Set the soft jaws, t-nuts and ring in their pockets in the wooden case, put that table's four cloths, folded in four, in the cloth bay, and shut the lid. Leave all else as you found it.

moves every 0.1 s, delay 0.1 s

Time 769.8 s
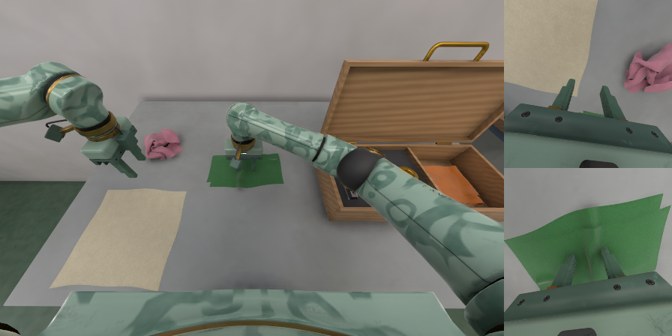C554 R493625338500600500400500501047e555574301 L418597321500600500502500600048e369531270 E500554

hold
hold
hold
R501502500500500500495
hold
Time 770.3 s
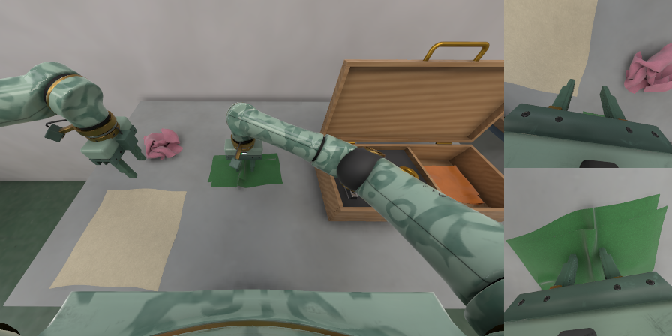C554 R493625338500600500400500501036e555574301 L418597321500600500502500600048e369531270 E500554

hold
hold
R500502499500500500493
hold
hold
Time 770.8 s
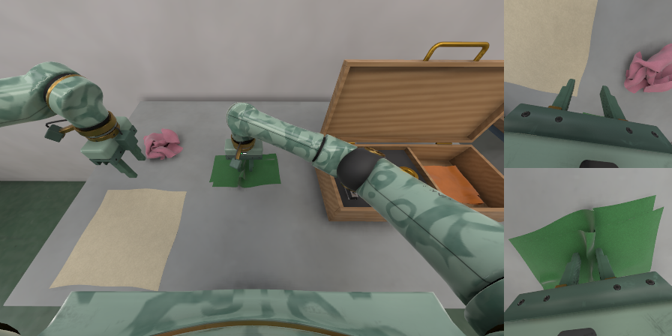C554 R493625338500600500400500501029e555574301 L418597321500600500502500600048e369531270 E500554

hold
R501502500500500500494
hold
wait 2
R500502499500500500494
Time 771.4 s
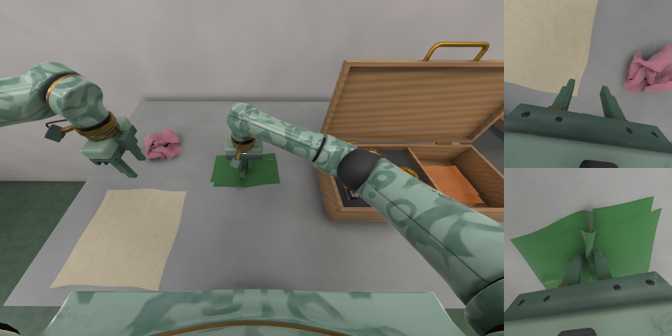C554 R493625338499600500400499501024e555574301 L418597321500600500502500600048e369531270 E500554

hold
hold
hold
R501502500500500500493
hold
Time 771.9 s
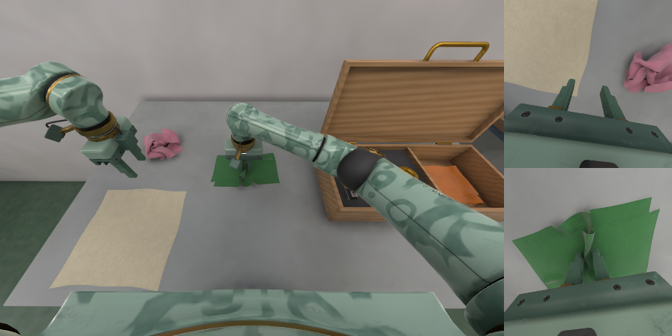C554 R493625338499600500400499501012e555574301 L418597321500600500502500600048e369531270 E500554

hold
hold
R501502499500500500494
R501502499500500500494
R501502500
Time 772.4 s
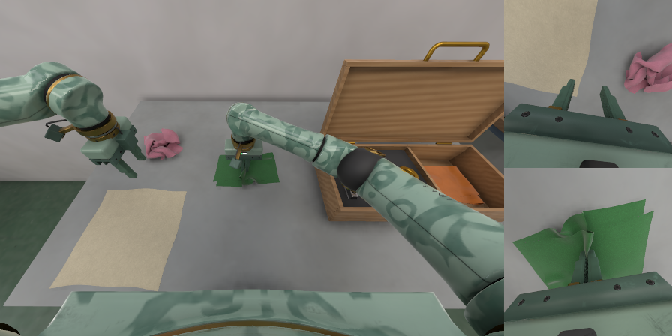C554 R493625337499600500400499502003e555574301 L418597321500600500502500600048e369531270 E500554

hold
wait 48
R501496499
R501490499
R501483499
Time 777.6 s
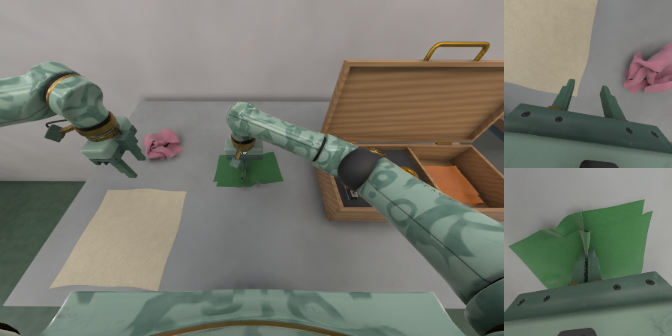C554 R493623337499600500400499501003e556573301 L418597321500600500502500600048e369531270 E500554

R500480499
R500476499
R500474499
R500473499
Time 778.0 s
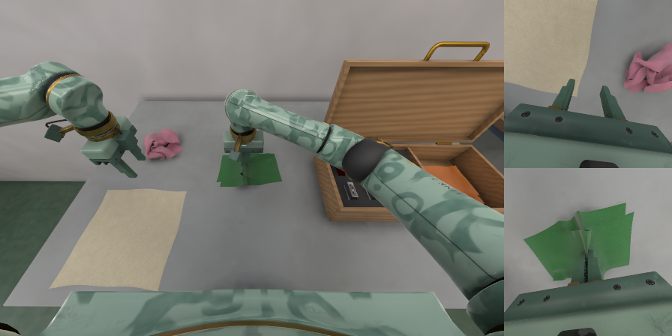C554 R493615337499600500400499502003e556569303 L418597321500600500502500600048e369531270 E500554

R500472498
R501472498
R501472498500500499500
R502474498500502499500
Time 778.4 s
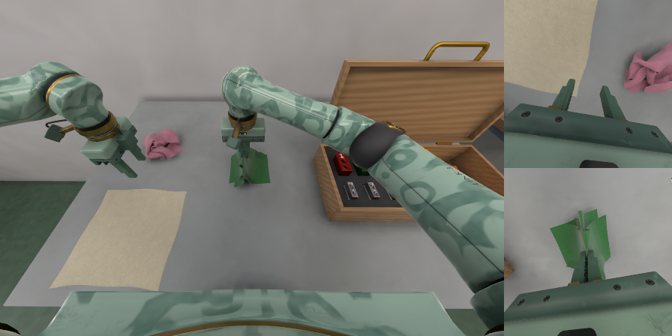C554 R493603337499600500400499501003e558561305 L418597321500600500502500600048e369531270 E500554

R504475496500504500500
R506476494499509500500
R508478493499513500500
R510479492500515500500
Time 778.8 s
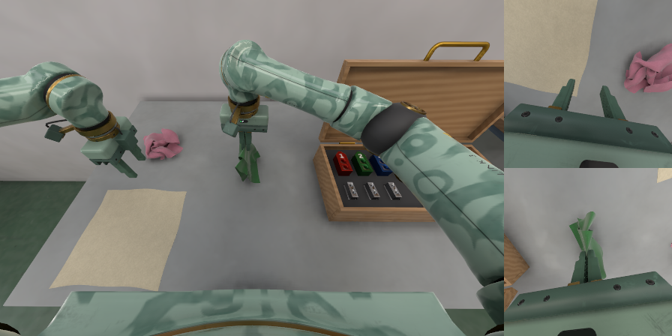C554 R495592335500600500401500513003e561551308 L418597321500600500502500600048e369531270 E500554

R511480491500516500500
R511480490499516500500
R510481491499516500500
R510482492500515500500e511484500
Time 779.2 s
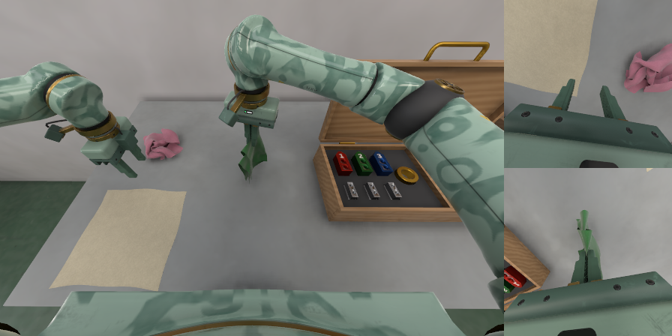C554 R499584331499600500407499536003e567542308 L418597321500600500502500600048e369531270 E500554

R509484492500513500500
R507486494500511500500
R505489495499508500500
R503494497
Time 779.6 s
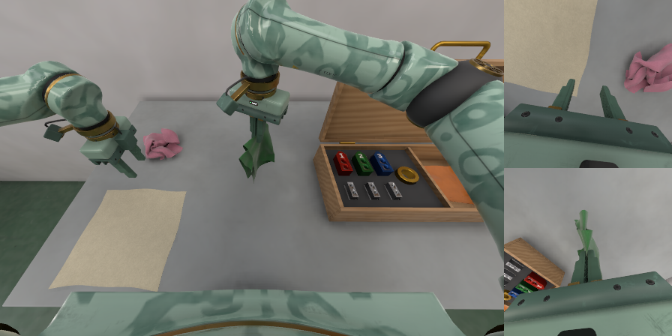C554 R502578329499600501413499550003e570537308 L418597321500600500502500600048e369531270 E500554

hold
R501500499500500499500
hold
hold
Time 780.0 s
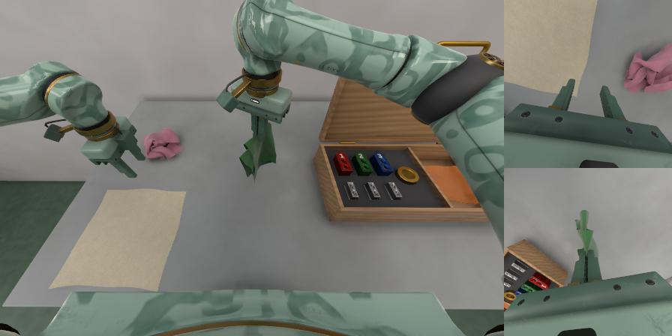C554 R503577328500600500414500551003e571535308 L418597321500600500502500600048e369531270 E500554

hold
hold
hold
hold
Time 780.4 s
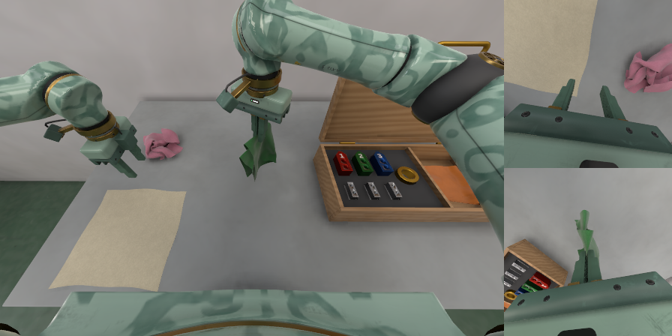C554 R503577328500600500414500551003e571535308 L418597321500600500502500600048e369531270 E500554

hold
hold
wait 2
R503498499500503500500
R507496498500506500500
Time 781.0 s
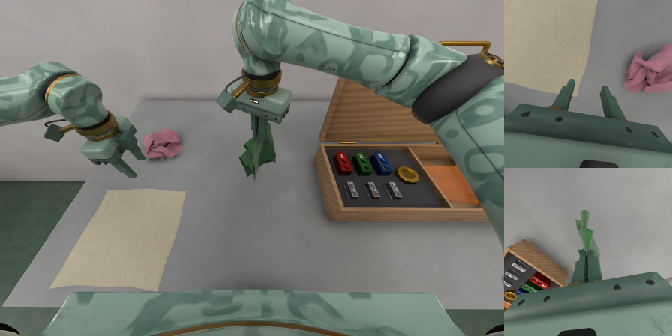C554 R503577328500600500414500551003e571535307 L418597321500600500502500600048e369531270 E500554

R510495497500510500500
R512494496500513500500
R514493495500515500500
R516493495500517500500
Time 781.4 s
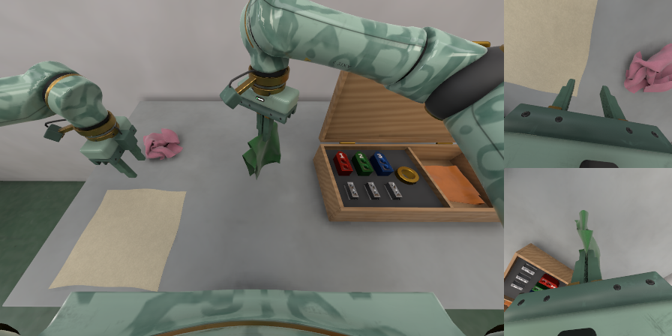C554 R506576327500600500422500562003e575533307 L418597321500600500502500600048e369531270 E500554

R516492494500518500500
R517492494500518500500
R517492495500518500500
R517492495500518500500
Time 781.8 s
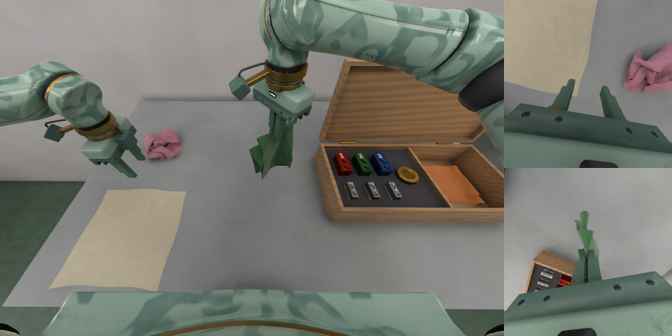C554 R514572325500600500443499582003e584526303 L418597321500600500502500600048e369531270 E500554

R516492494500517500500
R516492495500517500500
R517493495500518500500
R518494495499518500500
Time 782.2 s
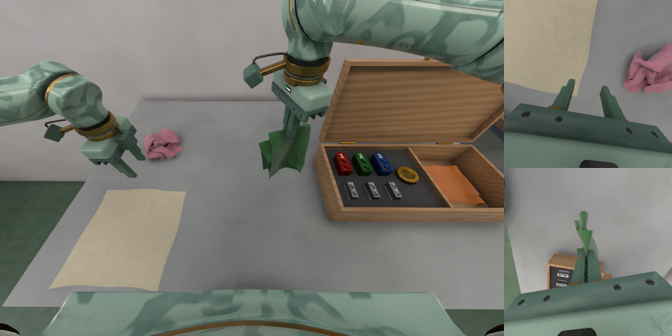C554 R520569323500600501462499593003e589522300 L418597321500600500502500600048e369531270 E500554

R518496496499517500500
R518497497500517500500
R518498498500517499500e514496491
R519498498500517499500e514498491
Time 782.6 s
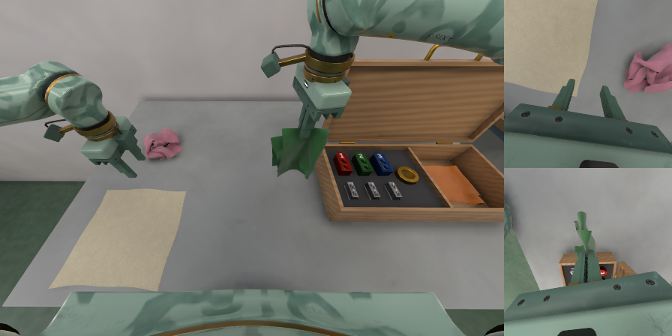C554 R527568321499600501487499599003e596519296 L418597321500600500502500600048e369531270 E500554

R519499498500518500500
R519499498500518500500
R519499498500518500500
R519499498500517500500
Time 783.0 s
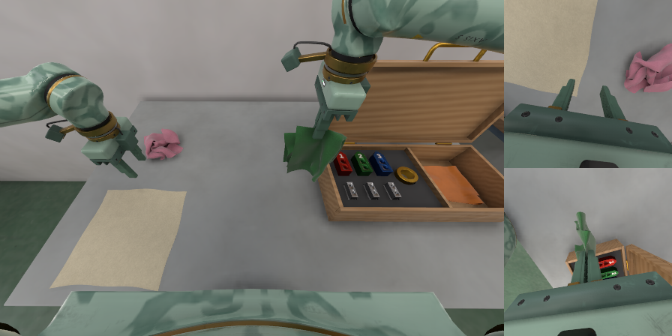C554 R536568321500600501516499599003e603518291 L418598321500600500502500600048e369531270 E500554

R519499498500517500500
R519499498499518500500
R519498499499518500500
R519499499500518500500
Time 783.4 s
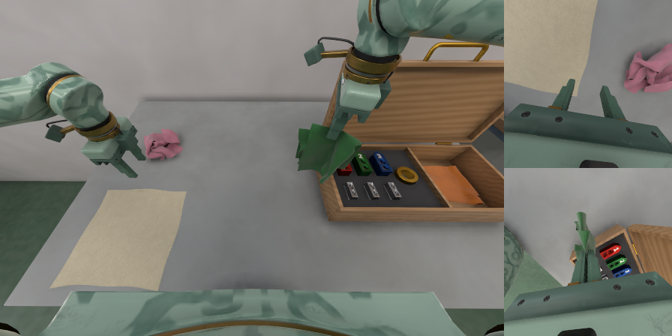C554 R543568320500600500538500593003e608517287 L418598321500600500502500600048e369531270 E500554

R519499498500517499500
R519499498500517499500
R519499498500517500500
R520499498500517500500
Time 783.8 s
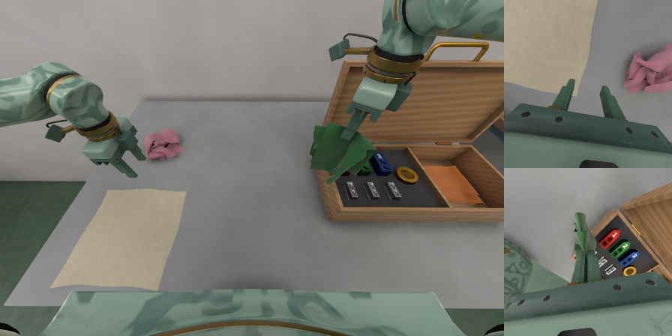C554 R552567320500600500563500578003e614516280 L418598321500600500502500600048e369531270 E500554

R521500498500518500500
R522500499500518500500
R523500499500518500500
R523500499500517499500
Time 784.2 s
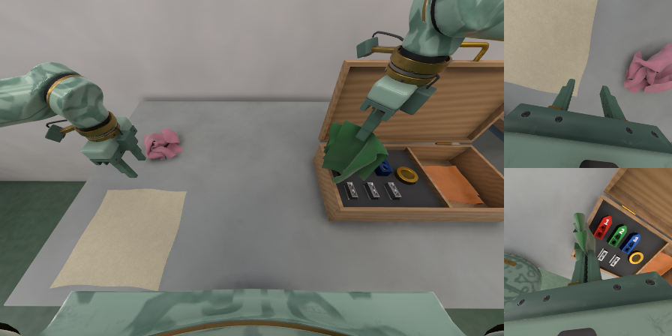C554 R561567319500600500581500559003e619517274 L418598321500600500502500600048e369531270 E500554

R523500498500517499500
R523500499500518500500
R523500499500518500500
R524501499500518500500
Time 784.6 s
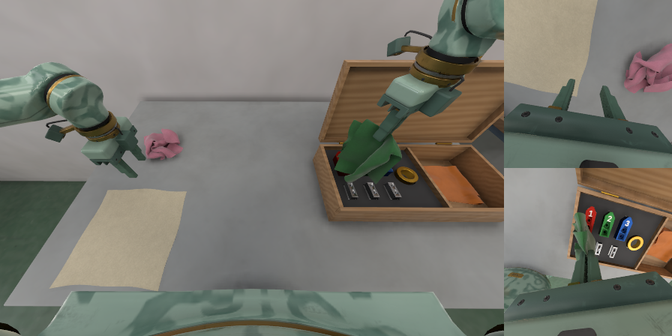C554 R571568319500600500593500536003e624518267 L418598321500600500502500600048e369531270 E500554

R523501499500517499500
R523501499500517499500
R525501499500518500500
R527502499500517500500
